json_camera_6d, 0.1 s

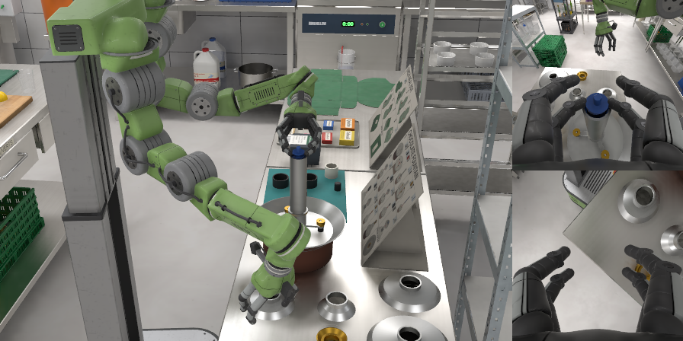R 20 308 1452, -17 69 70, 81 -31 50, 75, tips 18 -45 147, 18 45 147, -18 45 146, -18 -45 147. L 115 -62 1734, -9 80 -59, -99 -3 10, 49, tips 19 33 146, 18 -33 147, -18 -23 145, -18 22 145. Base. Camera 1149, -3 -87 -48
{"right": {"position": [0.020, 0.308, 1.452], "rotation": [-0.565, -0.652, 0.506, 0.807, -0.311, 0.501], "gripper": 0.075, "thumb": [0.018, -0.045, 0.147], "index": [0.018, 0.045, 0.147], "middle": [-0.018, 0.045, 0.146], "ring": [-0.018, -0.045, 0.147]}, "left": {"position": [0.115, -0.062, 1.734], "rotation": [-0.063, -0.594, -0.802, -0.994, -0.033, 0.103], "gripper": 0.049, "thumb": [0.019, 0.033, 0.146], "index": [0.018, -0.033, 0.147], "middle": [-0.018, -0.023, 0.145], "ring": [-0.018, 0.022, 0.145]}, "base": [0.000, 0.000, 0.000]}

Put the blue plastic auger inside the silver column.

{"right": {"position": [0.020, 0.307, 1.452], "rotation": [-0.565, -0.652, 0.506, 0.807, -0.311, 0.501], "gripper": 0.075, "thumb": [0.018, -0.045, 0.147], "index": [0.018, 0.045, 0.147], "middle": [-0.018, 0.045, 0.147], "ring": [-0.018, -0.045, 0.147]}, "left": {"position": [0.115, -0.063, 1.733], "rotation": [-0.064, -0.593, -0.802, -0.994, -0.033, 0.103], "gripper": 0.049, "thumb": [0.019, 0.033, 0.146], "index": [0.018, -0.033, 0.147], "middle": [-0.018, -0.018, 0.144], "ring": [-0.018, 0.017, 0.144]}, "base": [0.000, 0.000, 0.000]}
